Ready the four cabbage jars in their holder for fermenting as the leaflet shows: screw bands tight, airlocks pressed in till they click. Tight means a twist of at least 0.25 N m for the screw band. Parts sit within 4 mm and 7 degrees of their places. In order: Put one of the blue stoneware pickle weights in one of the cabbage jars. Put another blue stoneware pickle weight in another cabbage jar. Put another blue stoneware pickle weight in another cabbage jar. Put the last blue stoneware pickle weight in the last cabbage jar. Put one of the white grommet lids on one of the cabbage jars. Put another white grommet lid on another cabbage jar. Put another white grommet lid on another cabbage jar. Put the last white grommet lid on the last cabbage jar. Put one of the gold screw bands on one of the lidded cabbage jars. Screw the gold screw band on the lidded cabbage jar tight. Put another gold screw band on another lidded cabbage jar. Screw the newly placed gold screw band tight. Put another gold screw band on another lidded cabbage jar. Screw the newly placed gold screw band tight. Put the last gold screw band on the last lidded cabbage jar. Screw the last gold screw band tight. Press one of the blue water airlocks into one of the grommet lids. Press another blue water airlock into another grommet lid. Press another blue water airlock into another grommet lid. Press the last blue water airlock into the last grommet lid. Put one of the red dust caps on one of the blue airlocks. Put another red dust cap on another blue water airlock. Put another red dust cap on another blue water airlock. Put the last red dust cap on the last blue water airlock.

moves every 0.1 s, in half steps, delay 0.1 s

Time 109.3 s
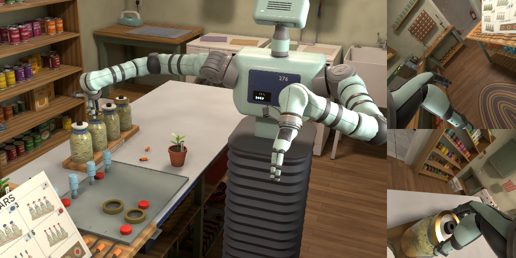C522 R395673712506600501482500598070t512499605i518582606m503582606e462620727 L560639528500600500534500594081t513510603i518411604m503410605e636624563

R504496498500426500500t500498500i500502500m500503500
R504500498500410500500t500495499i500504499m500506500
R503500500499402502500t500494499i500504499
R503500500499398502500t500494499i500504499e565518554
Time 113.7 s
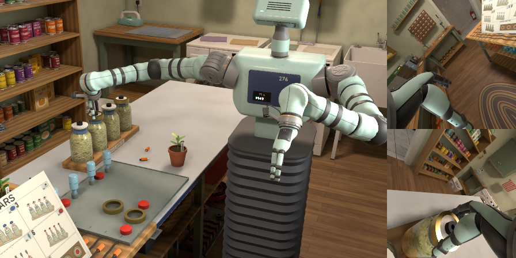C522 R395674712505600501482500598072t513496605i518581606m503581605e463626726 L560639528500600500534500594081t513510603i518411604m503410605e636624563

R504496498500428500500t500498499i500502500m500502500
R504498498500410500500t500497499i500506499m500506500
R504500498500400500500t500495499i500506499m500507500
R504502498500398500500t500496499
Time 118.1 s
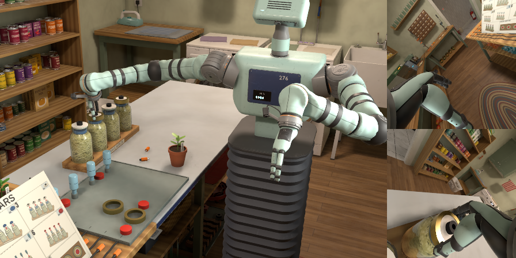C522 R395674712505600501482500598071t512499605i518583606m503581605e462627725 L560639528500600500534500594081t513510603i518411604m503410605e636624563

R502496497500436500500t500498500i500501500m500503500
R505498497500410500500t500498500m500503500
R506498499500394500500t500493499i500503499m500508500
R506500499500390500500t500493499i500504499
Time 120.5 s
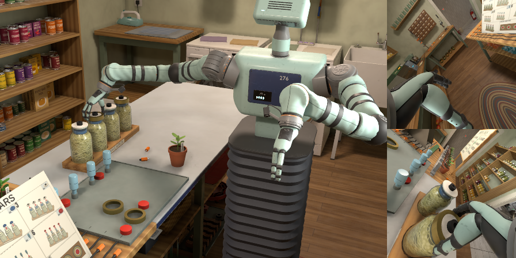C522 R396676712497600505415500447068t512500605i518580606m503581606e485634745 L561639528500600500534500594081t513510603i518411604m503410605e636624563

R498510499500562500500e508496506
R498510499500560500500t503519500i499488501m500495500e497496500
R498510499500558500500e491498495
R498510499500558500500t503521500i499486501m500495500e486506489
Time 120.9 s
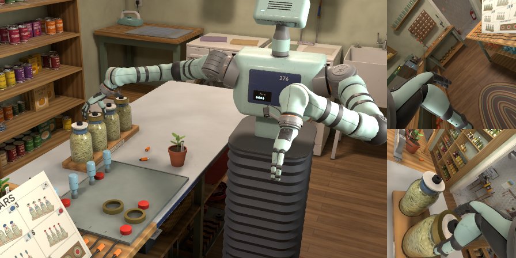C522 R396676712499600505400500490067t512500605i518580606m503580605e485633746 L560639528500600500534500594081t513510603i518411604m503410605e636624563

R498510499501560498500t503522500m500494500e481506485
R498510499501560498500t502523500i499485501
R498508499503560500500t503525500i499484501m500493500
R500508500501560498500t506525499i498483500
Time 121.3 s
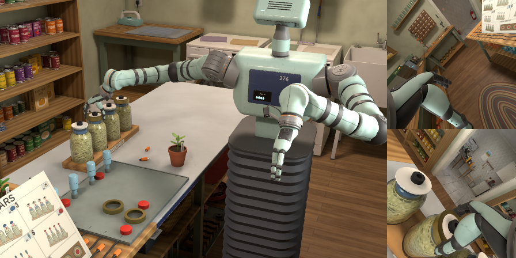C522 R395676712501600505406499534066t508501605i519580606m504581605e480633742 L560639528500600500534500594081t513510603i518411604m503410605e636624563

R500508503500552500500t509526499i497482500m500492500
R502502501502482501500t510527499m499491500
Rt511528499i496481501m499490500
Rt505530498i498480501
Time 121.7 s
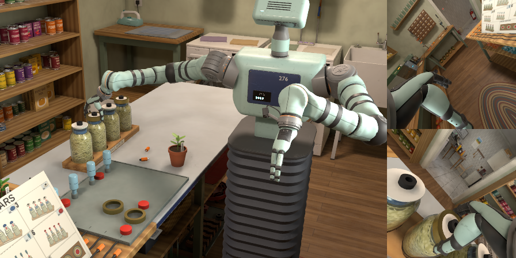C522 R395676712501600505407499536066t517501605i518580606m502580606e480633742 L560639528500600500534500594081t513510603i518411604m503410605e636624563

Rt500531498i498479501
R501502496500502500500t499532497i498478500
R502504497500506500500
R503504500500518500500t500534497i499476500m502490500
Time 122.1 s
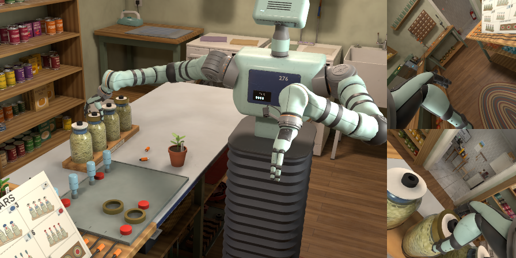C522 R395676712502600505407500538066t515502605i517580606m502580606e479633741 L560639528500600500534500594081t513510603i518411604m503410605e636624563

R503506500502530501500t500535496i499475500
R503508500502534501500t502536495m502489499
R503508500500536500500t505537495i498474499m501488499
R504510501500536500500t509538495i497473499m500486499
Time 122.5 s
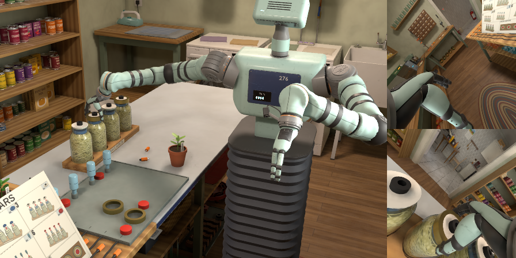C522 R395676711502600504418499558065t508503605i520580606m505581605e476634738 L560639528500600500534500594081t513510603i518411604m503410605e636624563

R504510501500530500500t511538495i496472499
R503510500501518498500t512539494m499485499
hold
Rt513540494
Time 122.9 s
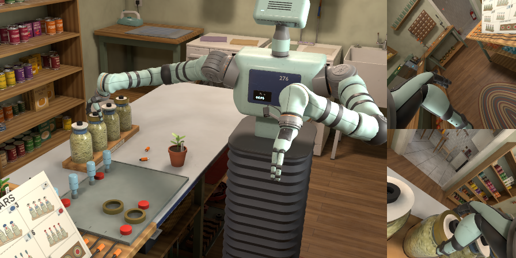C522 R396676712503600504427499568065t508502605i519580606m503581605e474634736 L560639528500600500534500594081t513510603i518411604m503410605e636624563

hold
R500510500500506500500
R500512500500518500500
R498514499500528500500
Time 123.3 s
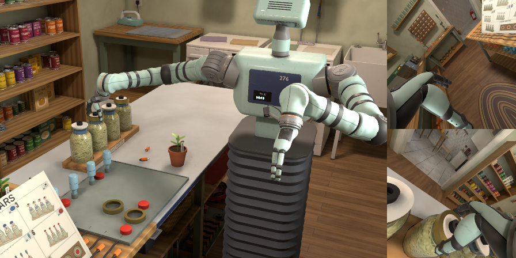C522 R396676712503600504432499573065t509502605i518580606m503581605e473634735 L561639528500600500534500594081t513510603i518411604m503410605e636624563

R497514500500530500500t512540493
R497516500500526500500
hold
hold
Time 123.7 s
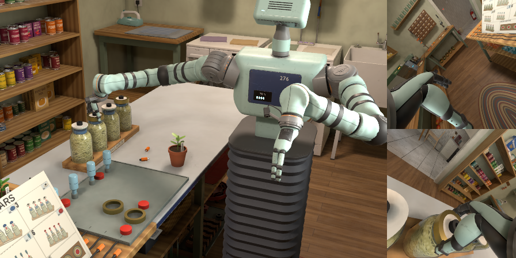C522 R395676711503600503442499581065t510502605i518580606m503581605e470634732 L561639528500600500534500594081t513510603i518411604m503410605e636624563

R500516503500514500500t513540493
R499516504500522500500
R496516505500524497500
R498516503500522497500
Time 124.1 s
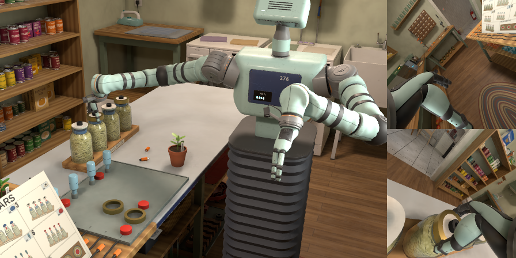C522 R395676712504600503451499587065t513502605i518580606m503580605e468634730 L561639528500600500534500594081t513510603i518411604m503410605e636624563

R499516504500516500500
hold
hold
R502516504501514498500
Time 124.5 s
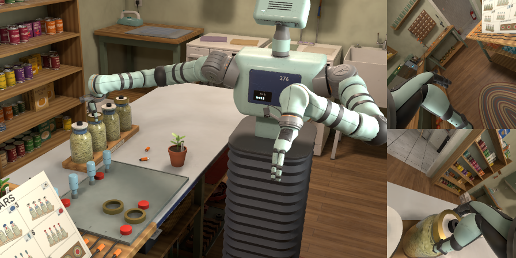C522 R395676712504600503455499590065t514502605i518580606m503580605e467634729 L561639528500600500534500594081t513510603i518411604m503410605e636624563

R503516502501524498500
R503516502500526500500
R505516504500524500500
R504514501498518499500t507540494i497472499m501487500
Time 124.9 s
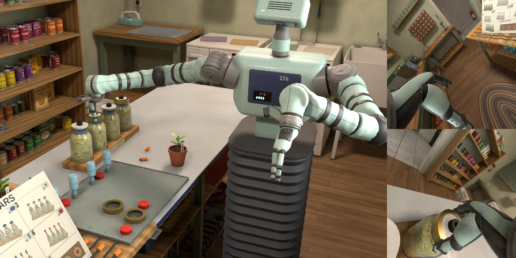C522 R395676712504600502469499595065t515502605i518580606m503580605e465634726 L560639528500600500534500594081t513510603i518411604m503410605e636624563

hold
hold
hold
R503502500t503521500i498486501m501494500
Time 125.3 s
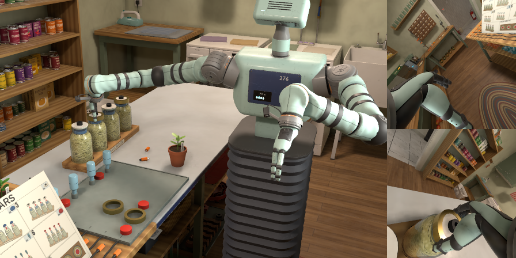C522 R395676712504600502472499596065t515502605i518580606m503580605e465634726 L560639528500600500534500594081t513510603i518411604m503410605e636624563

R503492500t501500500i500499500m500499500
R500490500t500499500i500501500m500501500
R501484498t500499500i500502500m500502500
R504466498t500499500i500503500m500503500
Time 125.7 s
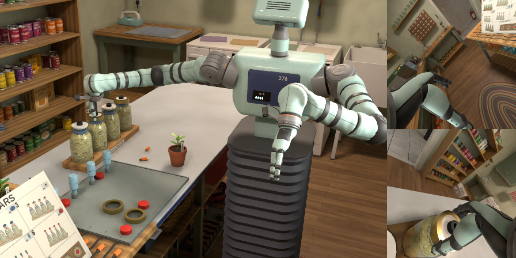C522 R395674712505600501473500596070t516499605i518581606m503581606e465632726 L560639528500600500534500594081t513510603i518411604m503410605e636624563

R503450500t500499500i500503500m500503500e493454509
R501446498t499494499i500505499m500507500e491438511
R501452498t498493499e494444508
R501470498i500503499e495462503
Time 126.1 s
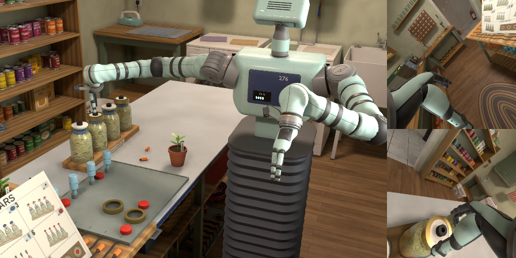C522 R395663713504600501473500596080t515494605i518586605m503588606e463621729 L560639528500600500534500594081t513510603i518411604m503410605e636624563

Rt498496499e496484499
Ri500501500
hold
hold
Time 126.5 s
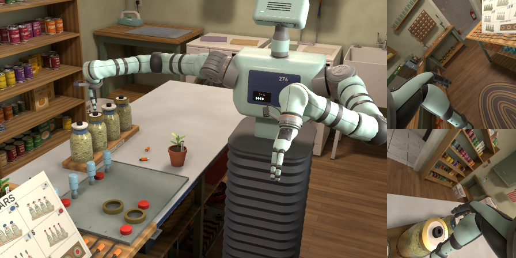C522 R395662712505600501473500596081t513491604i518589604m503589606e463619729 L560639528500600500534500594081t513510603i518411604m503410605e636624563

hold
hold
R503500500
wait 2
R501500498
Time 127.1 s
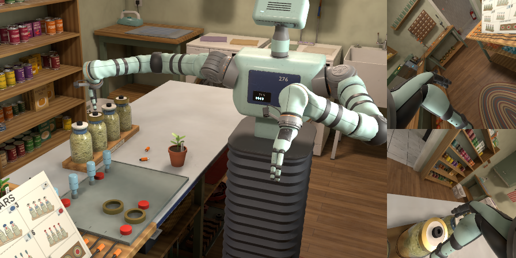C522 R395662713505600501473500596081t513490604i518588605m503589606e463619729 L560639528500600500534500594081t513510603i518411604m503410605e636624563

hold
B504500500
B514499500
B524499500
R497502488503500500500 B526499500
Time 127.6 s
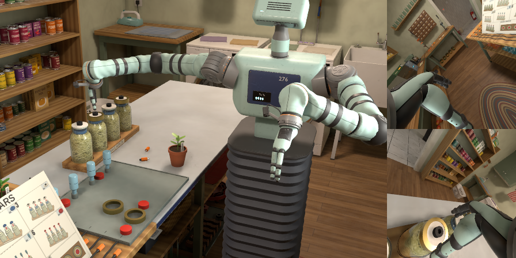C522 R394662709505600501473500596081t513490604i518588605m503589606e461619723 L558638524500600499534501594081t513510603i518411604m503410605e634624557

B516499500
hold
hold
hold
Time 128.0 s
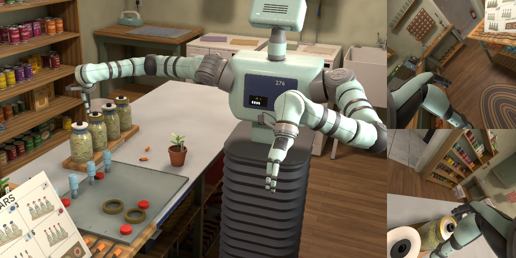C522 R391662702505600502473499596081t513490604i518588605m503589606e459619720 L556640518500600500534499594081t513510603i518411604m503410605e633624554

hold
hold
hold
hold
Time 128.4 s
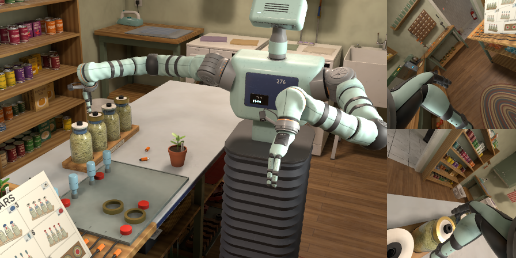C522 R391662703505600502473499596081t513490604i518588605m503589606e459619720 L556639519500600500534500594081t513510603i518411604m503410605e633624554

hold
R518496471500484500500
R532494436498468499500t500499500i500501500
R546502409498454499500
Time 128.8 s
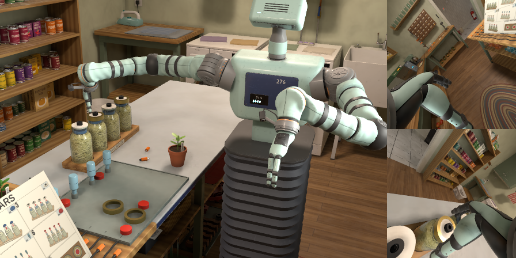C522 R394661699504600502465500594081t513490604i518588605m503589606e460618721 L556639520500600500534500594081t513510603i518411604m503410605e633624554

R556516391497444498500e508522506
R560526385496440499500e504534498
R559530383496440499500e500542490
R559532383496440499500
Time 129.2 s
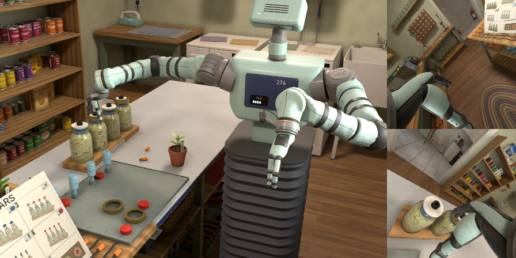C522 R406664676503600503430500572081t513489603i518588605m503589606e461624721 L556639519500600500534500594081t513510603i518411604m503410605e633624554

R559536383496438499500
R560536385494438498500
R560536385494440498500
R560538385496440499500e488546457
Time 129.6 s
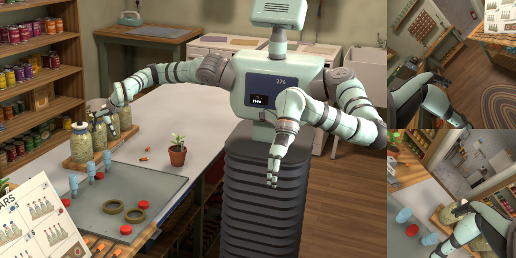C522 R419672652503600502406502533081t513489603i518588605m503589606e458632714 L556639519500600500534500594081t513510603i518411604m503410605e633624554

R559540383496440499500
R559542383496440499500
R559542386496438499500
R559542386496438499500
